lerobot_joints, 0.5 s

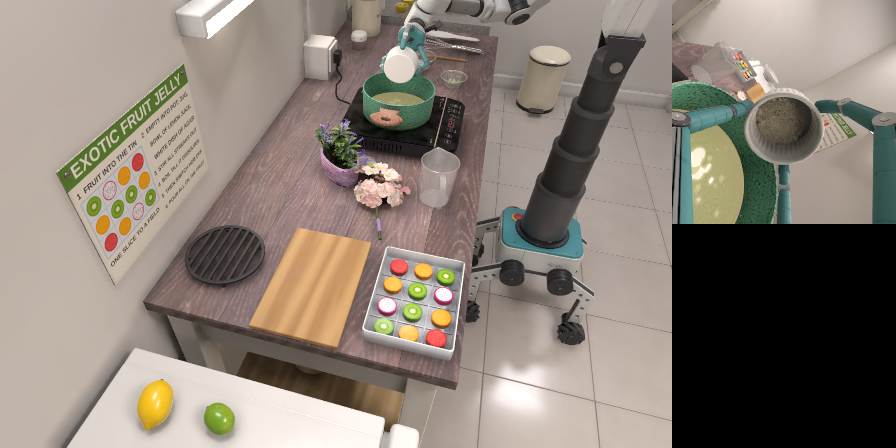R joints 38 17 -43 88 110 -50 -8, 574 208 218, 2 100 -5, 87 1 50, 82, tips 0 -47 199, 41 24 199, -41 24 200. Torso joints 500. Base. Camera 412 1464 808, 20 -69 -69, -96 -27 0
{"j1.pos": 37.9, "j2.pos": 17.3, "j3.pos": -43.5, "j4.pos": 88.3, "j5.pos": 110.4, "j6.pos": -49.8, "j7.pos": -7.5, "grip.pos": 47, "thumb_x.pos": 0.0, "thumb_y.pos": -46.6, "thumb_z.pos": 199.4, "index_x.pos": 41.0, "index_y.pos": 24.4, "index_z.pos": 199.5, "middle_x.pos": -41.5, "middle_y.pos": 24.4, "middle_z.pos": 199.8, "t1.pos": 500.1, "forward.pos": 0.0, "left.pos": 0.0, "turn_left.pos": 0.0}

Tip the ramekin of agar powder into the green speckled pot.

{"j1.pos": 30.7, "j2.pos": 9.4, "j3.pos": -28.0, "j4.pos": 78.3, "j5.pos": 129.4, "j6.pos": -61.7, "j7.pos": -28.1, "grip.pos": 39, "thumb_x.pos": 0.0, "thumb_y.pos": -36.8, "thumb_z.pos": 198.5, "index_x.pos": 28.4, "index_y.pos": 17.3, "index_z.pos": 197.7, "middle_x.pos": -27.5, "middle_y.pos": 18.0, "middle_z.pos": 198.4, "t1.pos": 500.3, "forward.pos": 0.0, "left.pos": 0.1, "turn_left.pos": 0.0}
